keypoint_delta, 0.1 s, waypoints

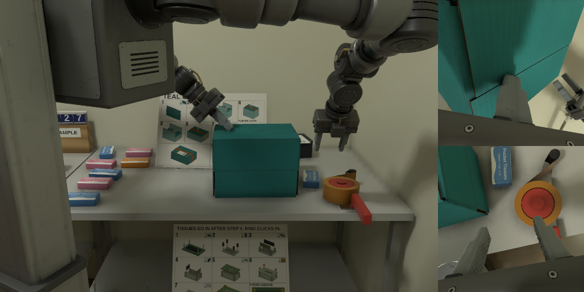R 311 331 1057, 2 88 48, 100 1 -5, 58. L 28 310 1211, 70 69 -18, 66 -73 -17, 0. Base. Camera 517, 0 30 96, 100 1 0

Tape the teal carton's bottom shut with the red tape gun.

R562567470500498504500497505 L501505501498503500498502500 B500500500
